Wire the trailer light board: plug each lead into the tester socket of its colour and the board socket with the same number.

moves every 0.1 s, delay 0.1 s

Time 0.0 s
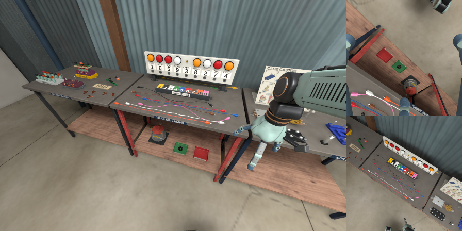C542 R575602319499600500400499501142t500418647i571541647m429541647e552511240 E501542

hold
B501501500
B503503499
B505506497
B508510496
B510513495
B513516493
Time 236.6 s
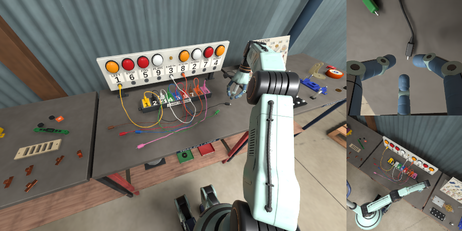C549 R588625397494598479542522588030t500478647i520511646m480511647e569557327 E482550

R490500500498472490500
R490501499497472491500
R490500499496472492500
R491501500495472492500
R491501500494472492500
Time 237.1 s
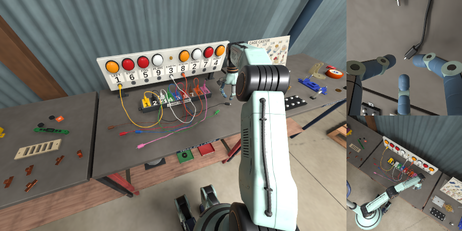C549 R584625397522595478495524597030t500478647i520511646m480511647e559553326 E482550

R490501499494472492500
R491501499493472492500
R491500499491473492500
R491501499490473493500
R492501500490473493500
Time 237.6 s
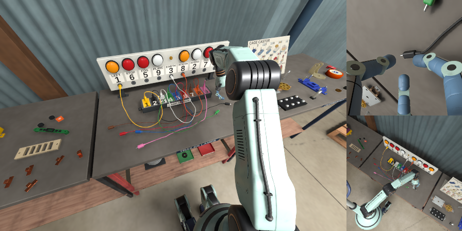C549 R579625396548586483449543575030t500478647i520511646m480511647e550549323 E482550

R492501499490473492500
R492502499489474492500
R493503499488474492500
R493504499487475492500
R494505499487476493500
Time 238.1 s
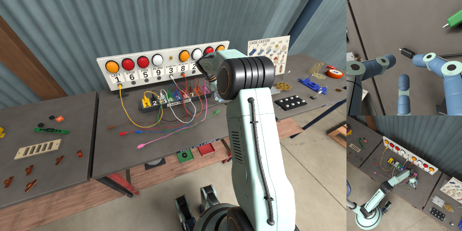C549 R576627396566575494430564532030t500478647i520511646m480511647e543546321 E482550

R496506499488478493500
R498507499490481494500
R499507499491485495500
R499506500493488496500
R500506500495491497500
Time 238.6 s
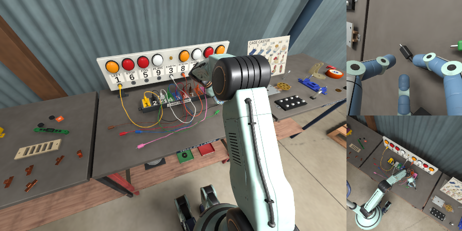C549 R575630396573568502432573501030t500478647i520511646m480511647e540545320 E482550

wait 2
R500500500500500500500
hold
R501501501500501500500
R505504502500506500500
R510507503500512500500
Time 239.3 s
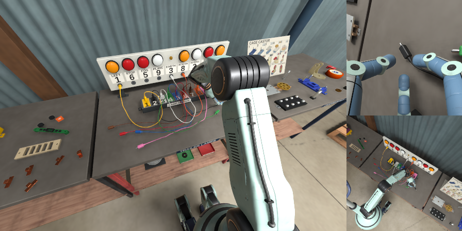C549 R576631396574567501433574499030t500478647i520511646m480511647e540547321 E482550

R513510504500515500500
R515510504500514500500
R514510501500509500500
R511509499
R509508498
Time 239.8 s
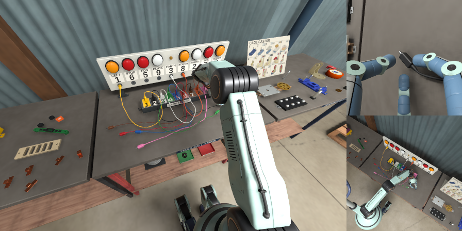C549 R582636397572568487433574512030t500478647i520511646m480511647e543556327 E482550

R507506499
R504504499
R502502499
R501501500
hold
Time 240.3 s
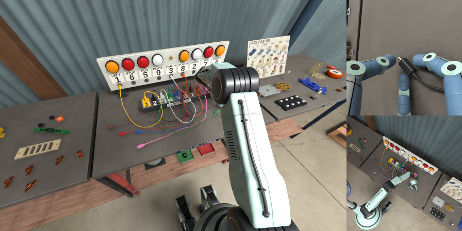C549 R585638397573567487434574512029t500478647i520511646m480511647e544557328 E482550

hold
R500502500t500506500i495498500m505497500
R500503500t500512500i490495500m510495500
R500503500t500507500i494497500m506498500
R500503500t500507497i491495496m510495496
R500503500t500513492i481490488m519490488
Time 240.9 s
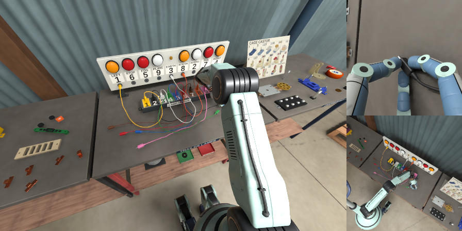C549 R585639397573567487433574512010t500489645i513505646m487505646e544557328 E482550

R500503500t500520487i472486480m528485479
R500502500t500519488i471486478m529486477
R500502500i472488479m529487478
Rm528488479
Rt500517489
hold
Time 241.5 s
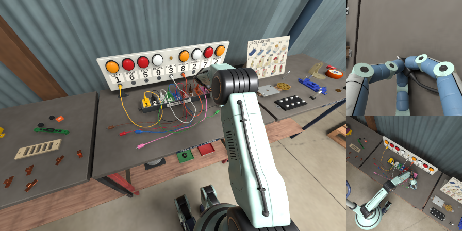C549 R585640397573567487434574512006t500491643i512503644m488503645e544557328 E482550

hold
R499492500500498500500
R497480500501494501500
R493467498502489501500t500516490i471489479m529489479
R490460495504485502500
R486457493506481503500t500512493
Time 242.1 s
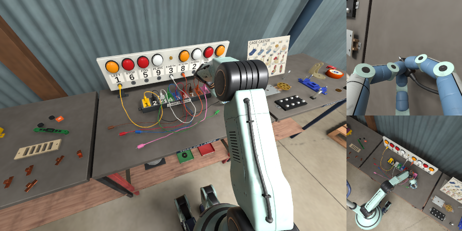C549 R582628396573569500431573504003t500495641i512503644m488502645e543544319 E482550

R484456492508477503500i470490479m530490478
R482459492509475504500
R481465492510474506500i470490478m531491478
R481471495511474506500t500511493
R480474497512475507500
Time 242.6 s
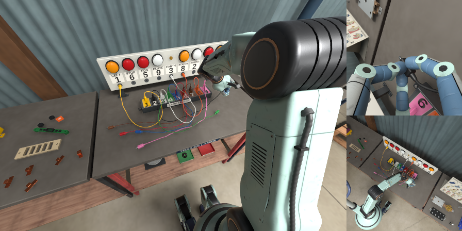C549 R572608393557570544429568484003t500495642i512503644m489503645e544520292 E482550

R477477501512475508500i469491478m531491477
R476480506511474508500
R475484513510474508500t500510494
R475488519510474508500i469490477m532491477
R476493525509473508500
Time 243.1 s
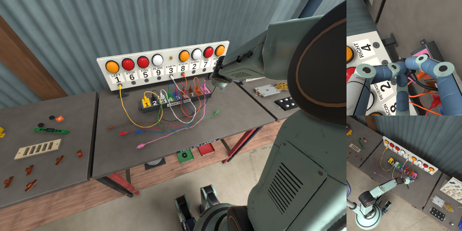C549 R558597399517563576432563463003t500495642i512503644m489503645e546513277 E482550

R478499529507473508500t500509494m532491476
R481504534506473509500i468491477
R484509537505473509500t500509495
R486514539504472509500
R488517539504473509500t500508495
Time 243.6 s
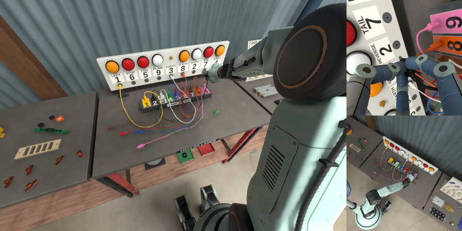C549 R545600416468554578447558438003t500495642i512503644m489503645e552521294 E482550

R490521539504475508500m533492476
R492522537504478507500
R493522532503483505500
R495519527503487503500i468492477
R496516521503491502500t500514490i472487479m529487478
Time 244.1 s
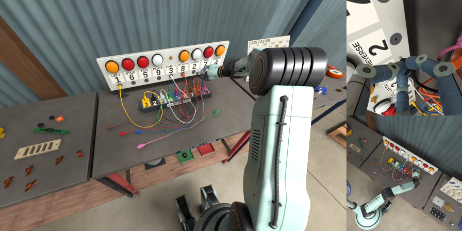C549 R539610433435545561468557424003t500495642i512503644m489503645e561542318 E482550

R498513515502495502500
R499507509t500514491
hold
R500501503501500500500m529488479
R500502502
hold
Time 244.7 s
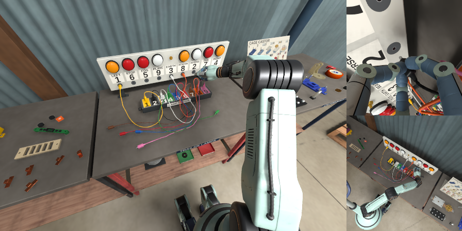C549 R538612436433544560470557424003t500496642i512503644m488502645e562548323 E482550

hold
R499501506502500501500
R498502511503500501500
R497502512503500501500
R497502511503500501500
R498500509
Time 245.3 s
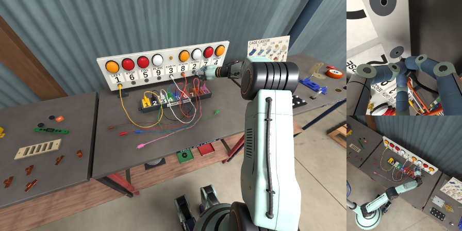C549 R537613440432541561469560426003t500496642i512503644m488502645e562552325 E482550

R499500508
R498500507
R497501508
R497501508
R496501509
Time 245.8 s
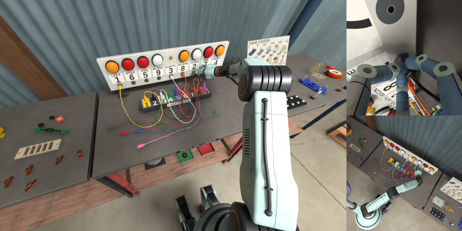C549 R536612443432540561469560426003t500496641i512503644m488503645e563555327 E482550

R496501509
R496501510
hold
R495502509
hold
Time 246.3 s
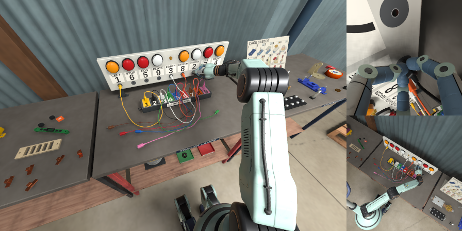C549 R536612445432541561470560426002t500498640i511505644m488505645e562556328 E482550

hold
R496502506
R497502503
R498502500
R499502498
R499501499
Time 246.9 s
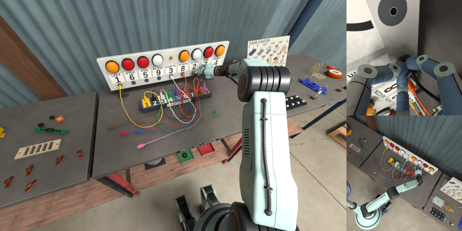C549 R536613443432540562469560427003t500497642i512504644m488503645e562554326 E482550

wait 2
R499501500t500507495i485493491m516493491
Rt500501500i499500500m501500500
Rt500498500i502501500m498501500
R500500500t500496500i503502500m497502500
R501499499t500489501i506505500m494505500
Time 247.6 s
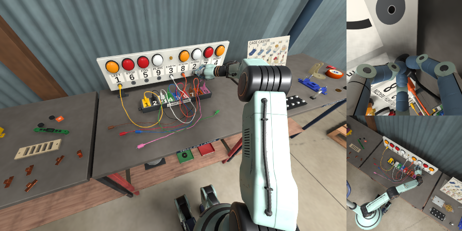C549 R536613443432540562469560427007t500494642i514504645m486504646e562554326 E482550

R503497497t500484503i508507501m493507500
R506493494500502499500t500487504i504505502m496506501
R509489489499505499500
R513484480497508498500
R517480472495511496500i499501500
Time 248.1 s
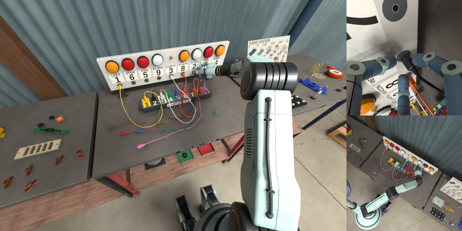C549 R540608438437542565465560428029t500478646i520511647m480511646e562545320 E482550

R516479463494516494500i500501500
R513482457494520493500
R509487452493522491500
R507492449493523489500
R506498447493523488500
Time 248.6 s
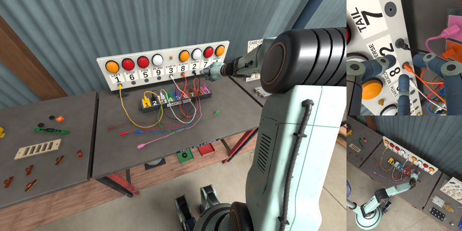C549 R549601415471556577448559437029t500478646i520511647m480511646e552521294 E482550

R505504447493523487500
R505511446492522486500
R505518446492520485500
R505525448491518485500
R505531452490516485500
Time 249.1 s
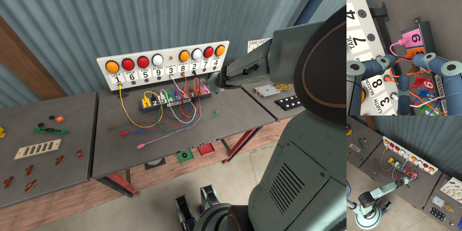C549 R553607386515568572443565451029t500478646i520511647m480511646e546512273 E482550

R505535458489514484500
R504535465490512484500
R504535476492509486500
R504533486495507489500
R504527495497505492500
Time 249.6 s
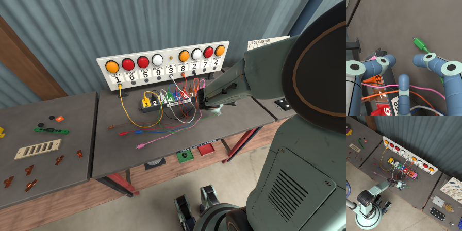C549 R557624370545569557450572451029t500478646i520511647m480511646e542515281 E482550

R503520499498503495500
R501512500
hold
hold
hold
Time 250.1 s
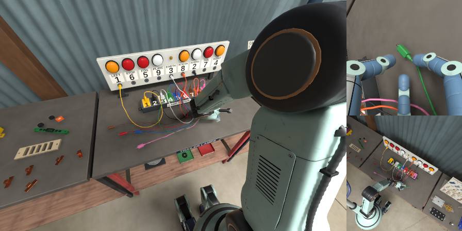C549 R558631369551568553453574451029t500478646i520511647m480511646e540518287 E482550

R504504506501501499500
R508508511502502498500
R511511513502503498500
R511511512502503498500
R510511511502502498500
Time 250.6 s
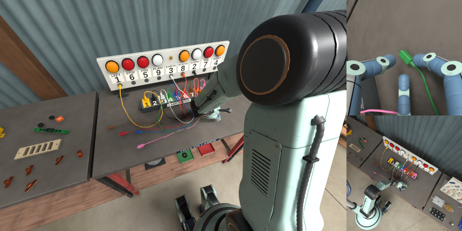C549 R562635374555565553453576455029t500478646i520511647m480511646e539522294 E482550

R508509509
R506506506
R504504503
R502502501
hold
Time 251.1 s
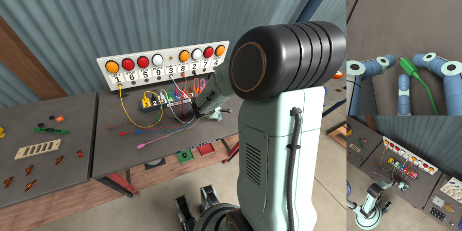C549 R565638377556564553454577456029t500478646i520511647m480511646e539525298 E482550

hold
R500501500t500511500i489494500m510495500
R500503500t500503499i495497498m504498498
R500503500t500511495i485491492m515492493
R500503500t500504500i495497500m504498500
R500503500t500501502i503502502m497502502
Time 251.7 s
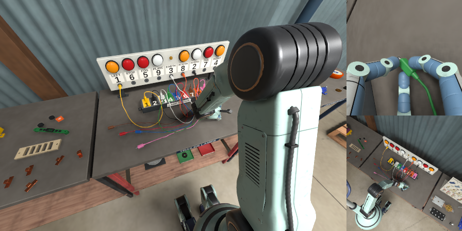C549 R565639377556564553454577456011t500488644i513505645m487506645e539525299 E482550

R500503500t500499503
Rt500501499i494499497m505499498
Rt500512493i482492490m517492491
R500502500t500520488i472487481m527487482
R500501500t500519487i470486477m529486478
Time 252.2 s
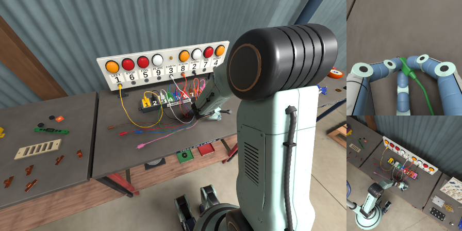C549 R565640377556564553454577456007t500491644i512504645m487504645e539526300 E482550

Rt500517489i471487478
Rm529488479
Rt500516490
Ri471488478
R500499500
R499491500499498499500
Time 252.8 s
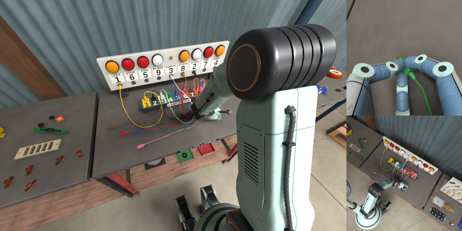C549 R565640377556563553454577456005t500492643i511503645m488503644e539526300 E482550

R498480500499496498500
R499470502499494497500
R500463507499491495500
R502458517499487491500t500515491i470489478m530489479
R505458525499484488500
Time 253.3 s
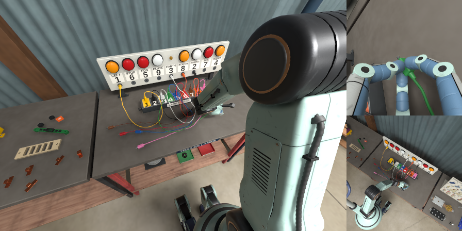C549 R565626379553561559465579450005t500493643i511503645m488503644e542519289 E482550

R507463533500482485500
R509468539500481483500
R510474542500481482500
R511479543499481481500
R511485542498482480500i469489478m531489478
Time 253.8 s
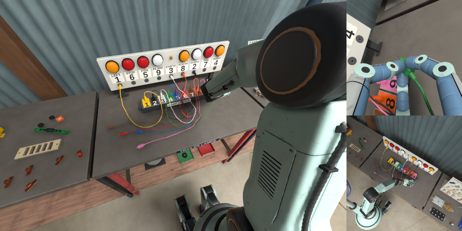C549 R569606402545545577512582444005t500493643i511503645m488503645e545519290 E482550

R511489543497482479500
R511495543497483479500
R511499542496483479500t500514491i469489477
R510504543495483479500m531489477
R508508542495484479500
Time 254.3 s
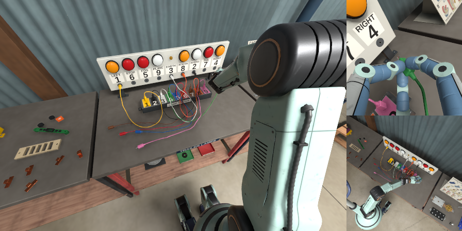C549 R574603423536536586555566449005t500493643i511503645m488504645e549527303 E482550

R505513541496486480500m531490477
R503516539497488483500
R499518535497490487500
R496517528498493490500t500513492
R495515521499496493500i468489476
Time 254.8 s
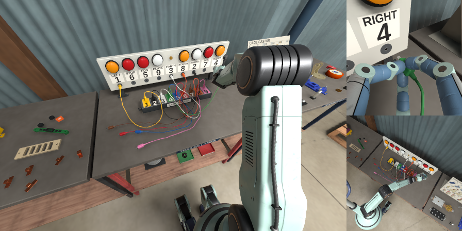C549 R576610444527533591582541460005t500493643i511503645m488504645e552541317 E482550

R496513515499497496500
R497507508m532490477
R499502503
hold
Rm532490476
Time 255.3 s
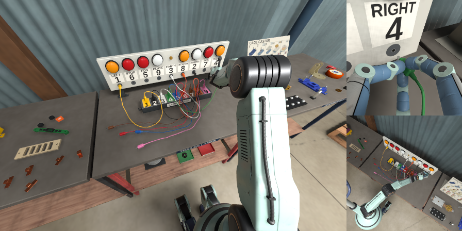C549 R574614449526532591586536463005t500493643i511503645m488504645e552545321 E482550

Rt500512492
R499500502
R497500505t500512493
R496500507i467489475
R497499507
R498499506
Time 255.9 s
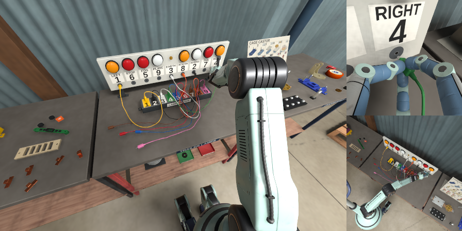C549 R573614452526532591586536463005t500493643i511503645m488504645e552547322 E482550

R498500506
R498500506
R498500506t500511493i468490476m532490477
R497501509
R497502509
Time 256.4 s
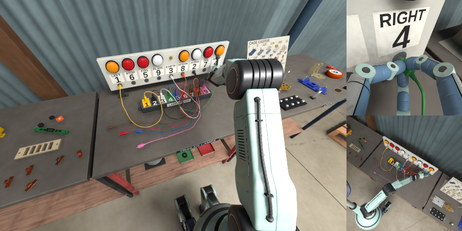C549 R572614455526532591585536463005t500494643i511505645m488505645e551549324 E482550

R497501509t500510494
R497501510500500500500
hold
Rt500514491i472485479m528485479
hold
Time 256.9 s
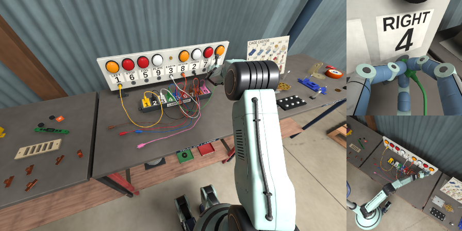C549 R571614456526532591585536462004t500495642i511506645m488505645e551550325 E482550

hold
R499502505
R500502502
R500502500
R501501498t500514490
hold
R500501499
